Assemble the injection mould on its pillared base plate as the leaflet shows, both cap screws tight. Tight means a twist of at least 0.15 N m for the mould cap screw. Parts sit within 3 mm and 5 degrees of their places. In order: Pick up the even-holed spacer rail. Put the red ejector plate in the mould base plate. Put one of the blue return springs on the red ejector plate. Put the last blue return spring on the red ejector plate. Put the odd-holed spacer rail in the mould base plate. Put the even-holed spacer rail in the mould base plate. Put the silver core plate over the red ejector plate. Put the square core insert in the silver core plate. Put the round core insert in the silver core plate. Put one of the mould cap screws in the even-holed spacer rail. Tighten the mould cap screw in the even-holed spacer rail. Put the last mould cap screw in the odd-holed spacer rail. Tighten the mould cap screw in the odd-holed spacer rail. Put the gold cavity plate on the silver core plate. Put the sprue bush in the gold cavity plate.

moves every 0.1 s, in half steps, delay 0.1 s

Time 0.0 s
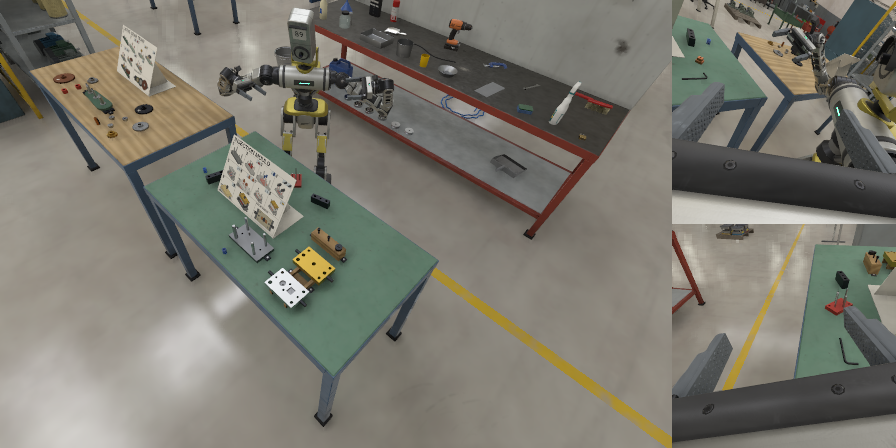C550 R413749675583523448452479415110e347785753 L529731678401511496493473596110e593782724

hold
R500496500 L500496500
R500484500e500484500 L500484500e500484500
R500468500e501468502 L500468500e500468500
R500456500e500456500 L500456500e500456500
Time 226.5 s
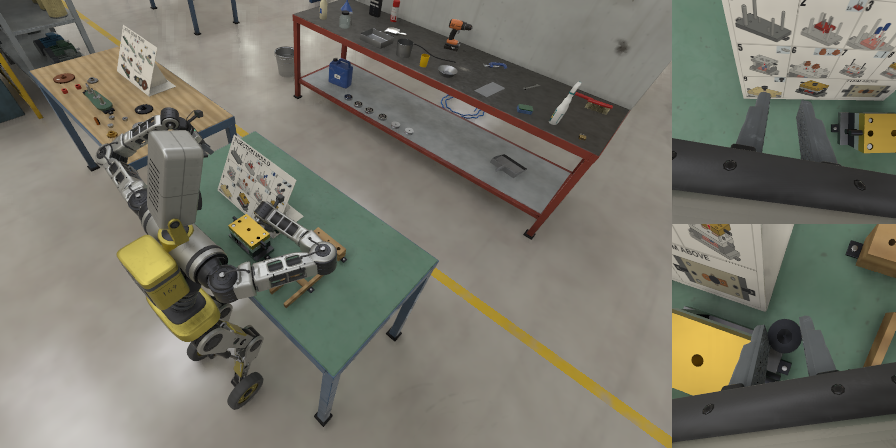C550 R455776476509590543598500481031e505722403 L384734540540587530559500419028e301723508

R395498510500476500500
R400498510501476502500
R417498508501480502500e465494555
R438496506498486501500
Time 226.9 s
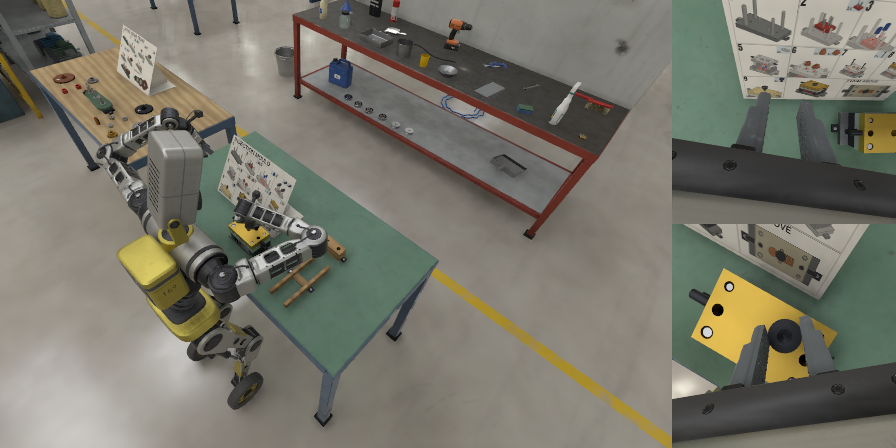C550 R432776479500590544600500501031e496722422 L384734540540587530559500419028e301723508

R466498504500492500500
hold
hold
hold
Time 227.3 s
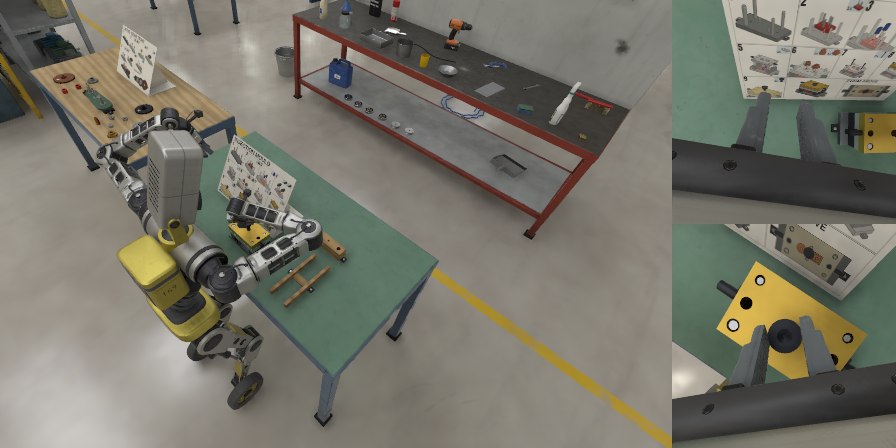C550 R427776479498590544600500504031e493721425 L384734540540587530559500419028e301723508

R501506502
R501514502
R501518502
R500518500
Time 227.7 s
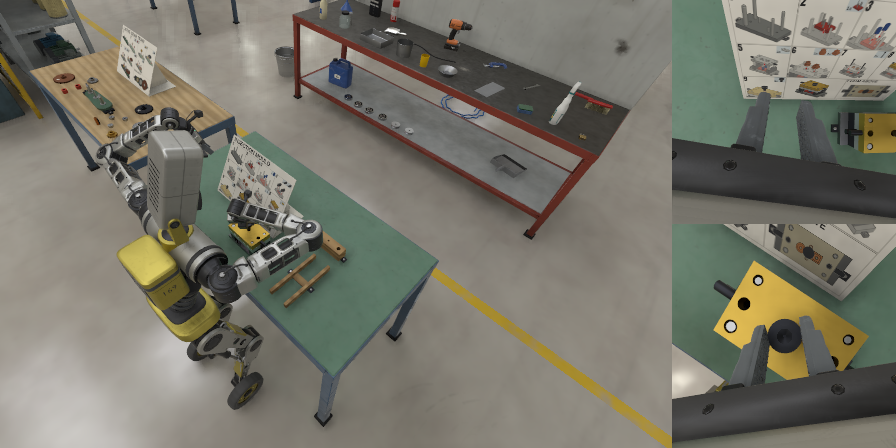C550 R428778480498590544600500504031e494723425 L384734540540586530559500419028e301723508

R500522500
R500526500
R500522500
R500514500
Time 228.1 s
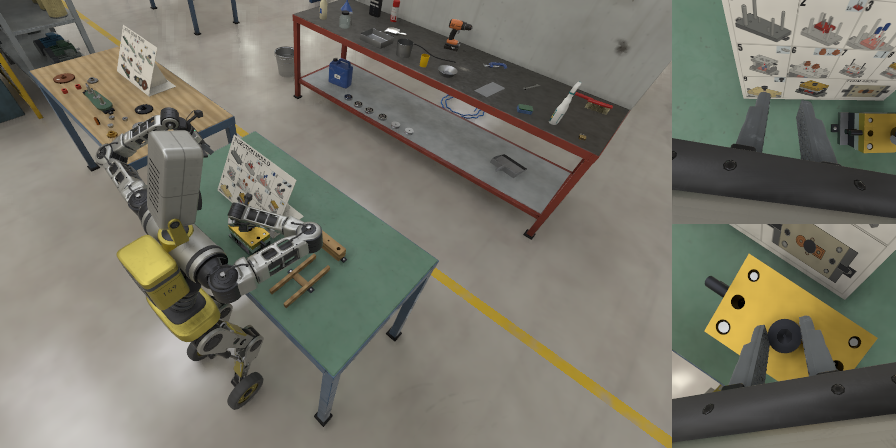C550 R428783480498590544600500504031e493725425 L384734540540586530559500419028e301723508

R500506500
hold
hold
R500502500498500501511
hold
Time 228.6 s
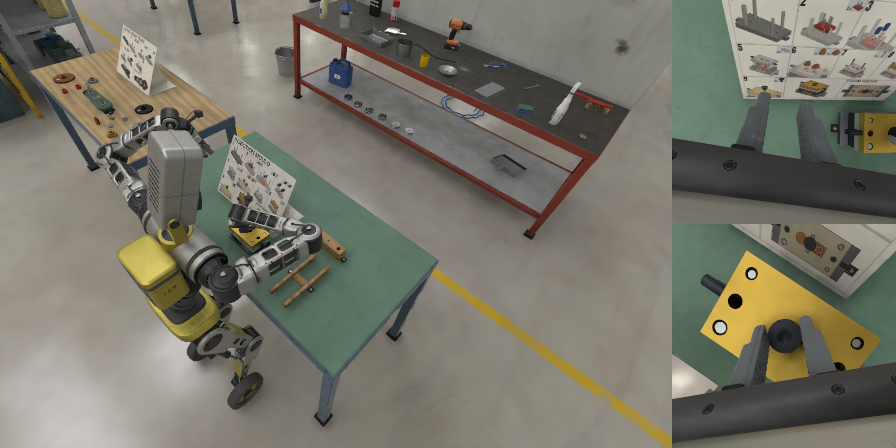C550 R427784480498590544600500504031e493727425 L384734540540586530559500419028e301723508

R500502500500500500500
hold
hold
hold
R500476500
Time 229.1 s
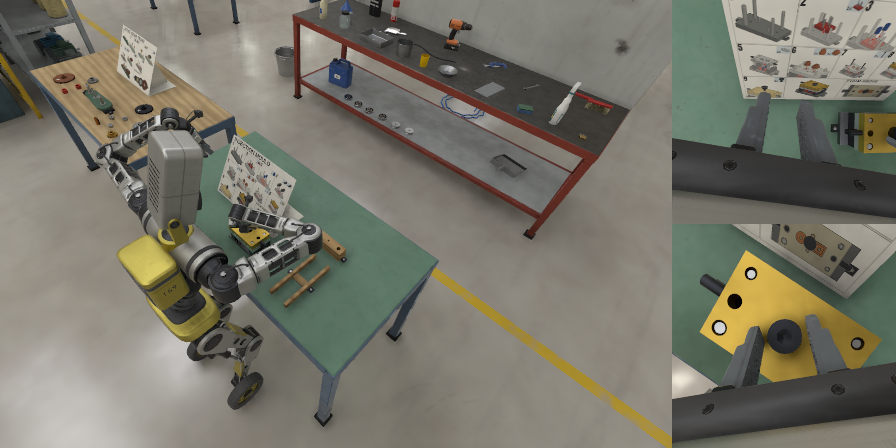C550 R428784480498590544600500504042e493727425 L384734540540586530559500419028e301723508

R504448498500500500503
R513430496
R526424489502500499510
R551430481
